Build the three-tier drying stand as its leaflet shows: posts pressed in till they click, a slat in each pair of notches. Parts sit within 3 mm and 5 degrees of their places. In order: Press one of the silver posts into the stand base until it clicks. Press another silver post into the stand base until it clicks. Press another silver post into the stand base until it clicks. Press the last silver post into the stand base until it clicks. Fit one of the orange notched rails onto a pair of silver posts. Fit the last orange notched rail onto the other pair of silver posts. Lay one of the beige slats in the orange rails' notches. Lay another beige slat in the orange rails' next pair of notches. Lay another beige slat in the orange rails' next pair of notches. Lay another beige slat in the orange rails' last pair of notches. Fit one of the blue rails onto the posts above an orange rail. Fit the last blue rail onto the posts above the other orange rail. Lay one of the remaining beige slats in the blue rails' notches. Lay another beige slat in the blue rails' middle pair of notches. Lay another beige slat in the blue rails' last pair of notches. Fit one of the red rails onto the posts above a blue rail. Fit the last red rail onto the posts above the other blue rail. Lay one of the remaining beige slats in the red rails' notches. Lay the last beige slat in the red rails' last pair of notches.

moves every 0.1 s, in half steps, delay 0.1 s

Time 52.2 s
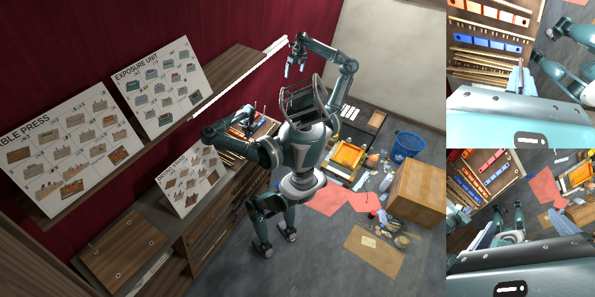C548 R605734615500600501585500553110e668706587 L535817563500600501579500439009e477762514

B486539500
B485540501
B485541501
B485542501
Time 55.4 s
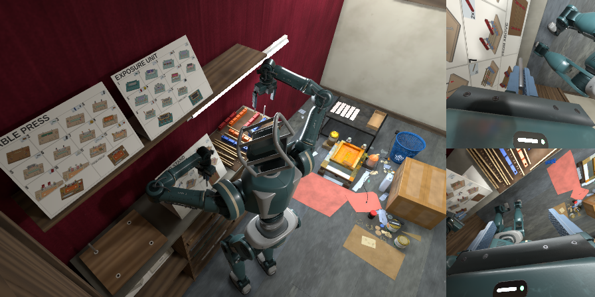C548 R553734549500600500585500553110e617706521 L471817481501600501580500440009e421764425

L415500391
L415500391
L415502393
L411502393
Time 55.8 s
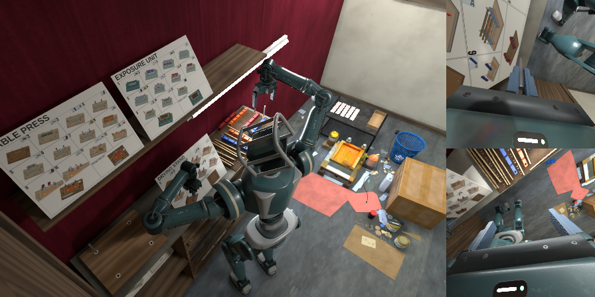C548 R553734549500600500585500553110e617706521 L453817458501600501580500440009e426767388

Re500500500 L408504396e584514381
L406508397e585516405
L407512400498502500500e574514430
L404514399e563506449
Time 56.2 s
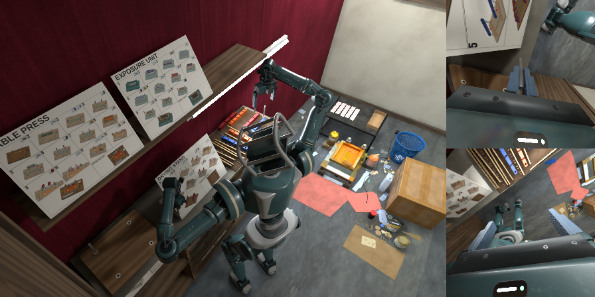C548 R553734549500600501585500553110e617706521 L434818436500600501580500440009e444769361

L404518399e553506461
L405518401
L403516401
L403516401e511500494
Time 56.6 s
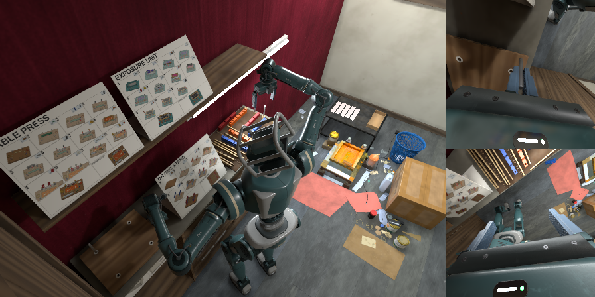C548 R553734549500600501585500553110e617706521 L415821415501600501579500439009e456770352

L403514401e500504500
L402514399e491504506
L403514401e476500515
L401514402e464498524
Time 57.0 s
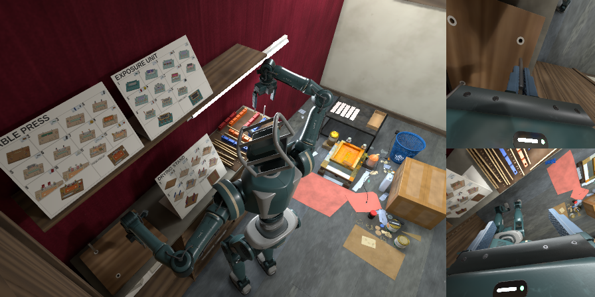C548 R553734549500600501585500553110e617706521 L395824393501600500579500439009e457771351

L403514405
L411512414
L426512427
L447512449
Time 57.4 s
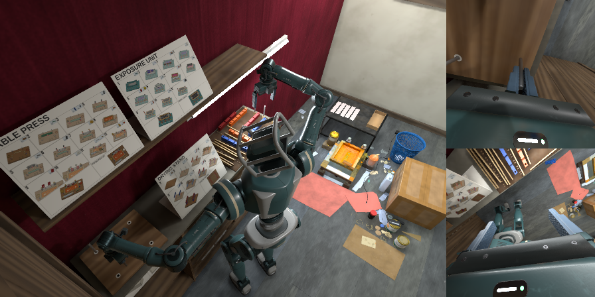C548 R553734549500600501585500553110e617706521 L376827373501600500579500439009e449770357

L466512472
L484506489
L493502497500500500500
hold
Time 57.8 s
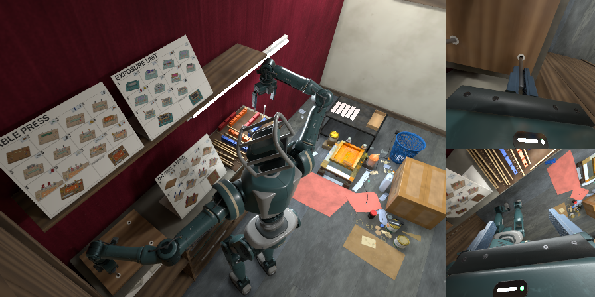C548 R553734549500600501585500553110e617706521 L369829365500600499579500439009e443769362

hold
hold
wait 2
L502508502
L504514501
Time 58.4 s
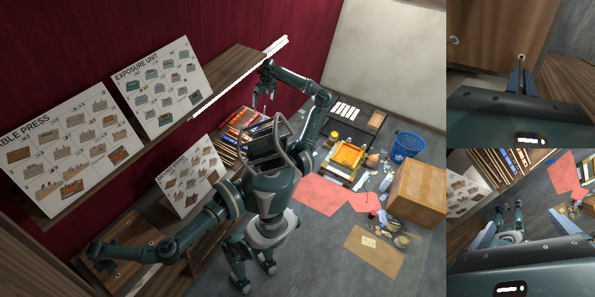C548 R553734549500600501585499553110e617706521 L368829365500600500579500439009e443769362

L504516499
L502514500
L500514500
L500510500
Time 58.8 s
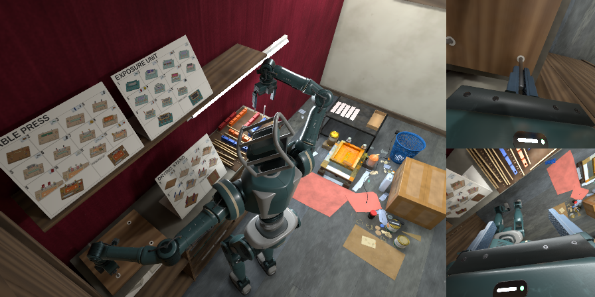C548 R553734549500600501585499553110e617706521 L369832365500600500579500439009e443769362

L500506500e498506500
L500502500e500508500
hold
hold
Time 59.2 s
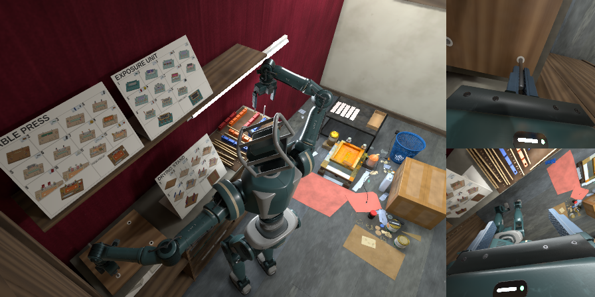C548 R553735549500600501585499553110e617706521 L369834365500600500579500439009e443770362

L500508500
L500516500
L500522500
L500522500
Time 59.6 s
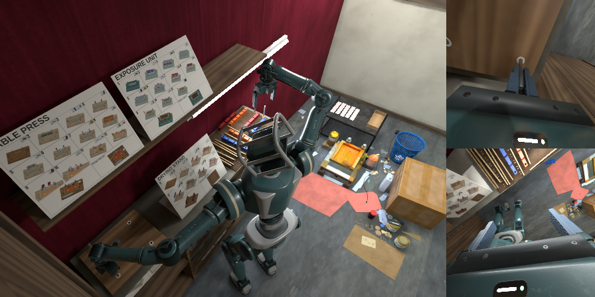C548 R553734549500600501585499553110e617706521 L369835365500600500579500439009e443770362

L500522500
L498526500
L500528500
hold
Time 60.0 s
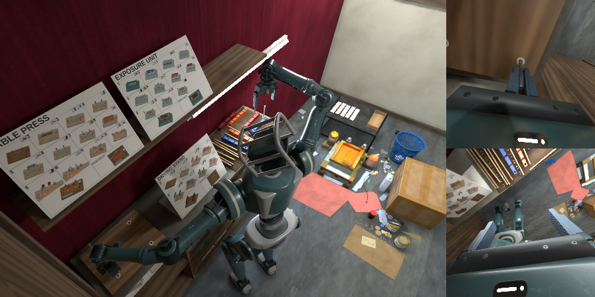C548 R554735549500600501585500553110e617706521 L369837365500600500579500439009e442770363

hold
L500518502
L500510502
L502502502
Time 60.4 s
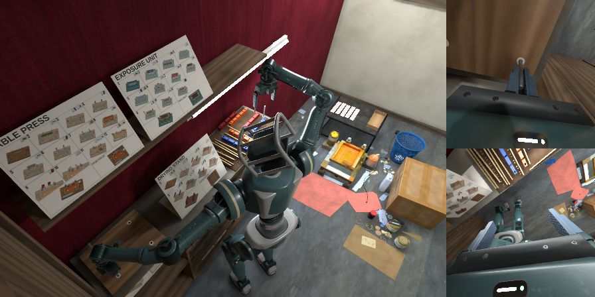C548 R553735549500600501585500553110e617706521 L369837365500600500579500439009e443770363

L502494502
hold
hold
hold
hold
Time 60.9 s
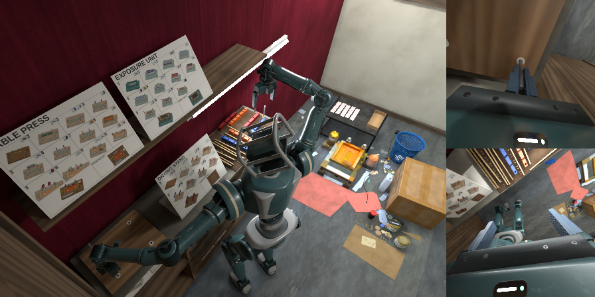C548 R553734549500600501585499553110e617706521 L369837365500600500579500439009e443770362

L502496502500500498519
L502500502
hold
hold
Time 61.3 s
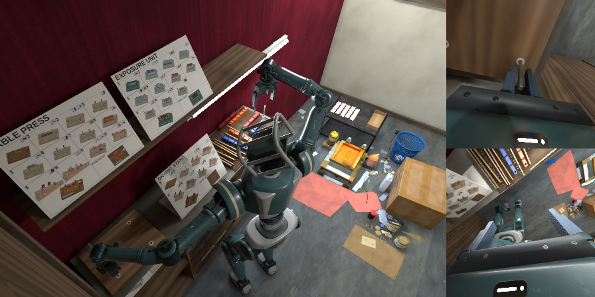C548 R553734549500600501585500553110e617706521 L369837365500600499579499439023e443770362

hold
hold
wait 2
L500484500
L500464500
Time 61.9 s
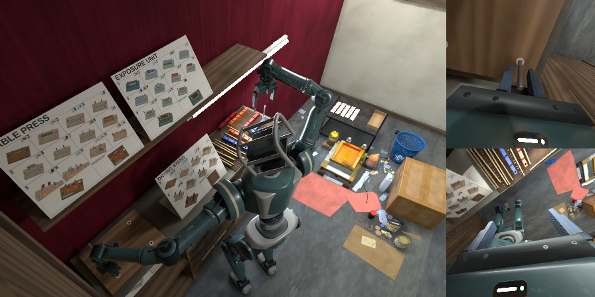C548 R553734549500600501585500553110e617706521 L369837365501600499579499439028e443770362

L500438500
L500422502
L506414507e507498496
L513418516
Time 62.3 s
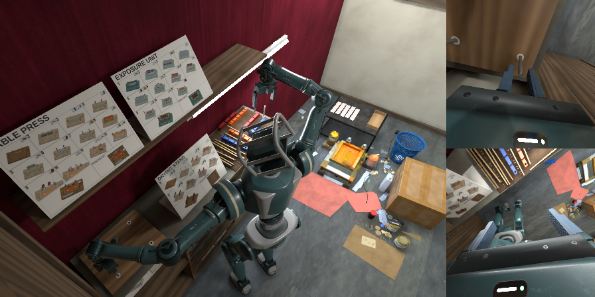C548 R553734549500600501585499553110e617706521 L369825365500600500579499439028e444769361

L534446546
L558478576
L575498597e539512470
L581504606500500500500
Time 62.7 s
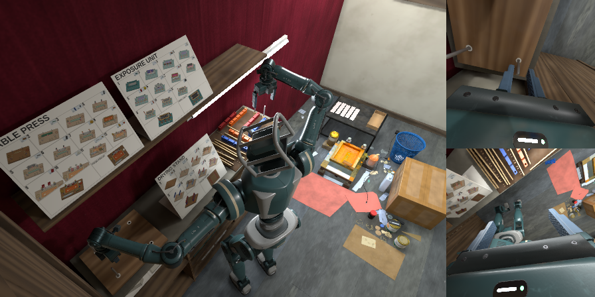C548 R553734549500600501585499553110e617706521 L376813374500600499579500439028e448768358

L584502614
L586498613
L586492613e496502503
L584488614e482506514
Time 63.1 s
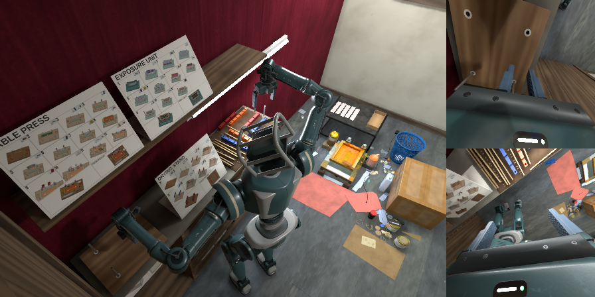C548 R553734549500600501585499553110e617706521 L393813397499600499579500439028e453769354

L584486614e472504522
L584484612e462500532
L584484612
L582484612
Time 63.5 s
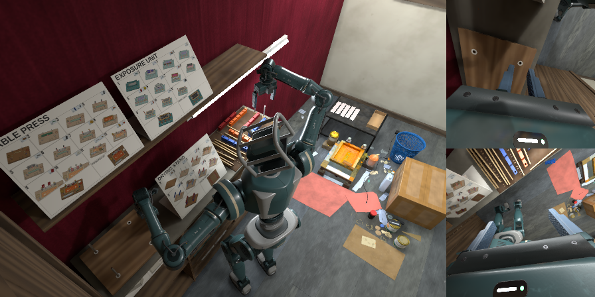C548 R553734549500600501585499553110e617706521 L410810421500600499579500439028e448770358

L584484614
L584484612
L575486599500500500500
L564488583
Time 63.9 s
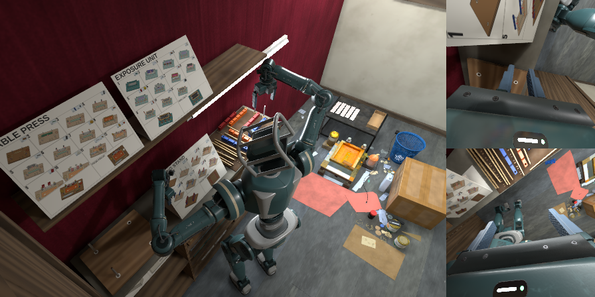C548 R553734549500600501585499553110e617706521 L427806444500600500579500439028e435767372

L545490562
L530494539
L514498518
hold
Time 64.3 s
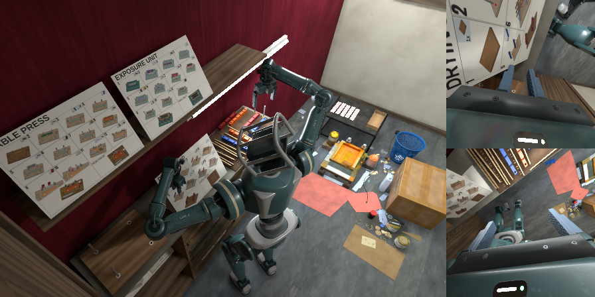C548 R553734549500600501585499553110e617706521 L437804458500600499579500439028e427766386

hold
L500500500
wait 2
B501498500
B502494500
B503491500
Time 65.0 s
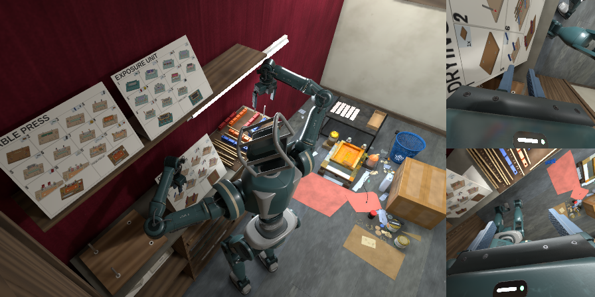C548 R553734549500600501585499553110e617706521 L438804459500600500579500439028e427766387

B504488500
B506485500
B507482500
B508480500
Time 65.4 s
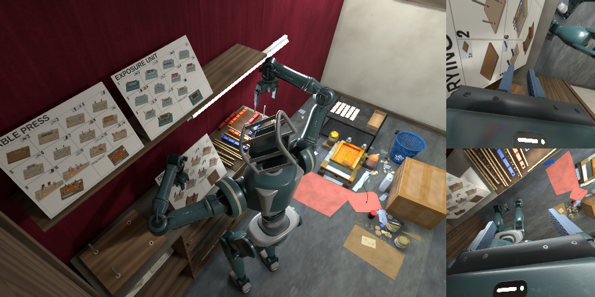C548 R556734553500600501585499553110e620706525 L441804463500600500579500439028e430766391

B508477500
B509475500
B510472500
B511470500
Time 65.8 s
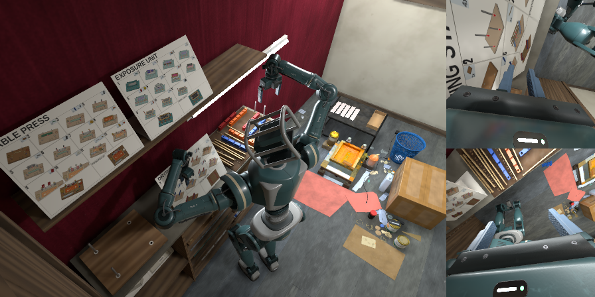C548 R562734561500600501585499553110e626706533 L447804471500600500579500439028e436766399

B512468500
B513467500
B513464500
B514463500
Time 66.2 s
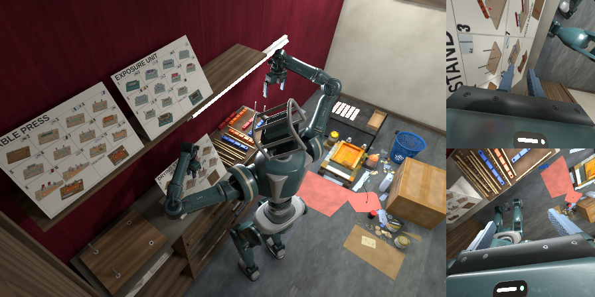C548 R571734572500600501585499553110e635706544 L455804482500600500579500439028e444766410

B514462500
B515461500
B515460500
B515459500
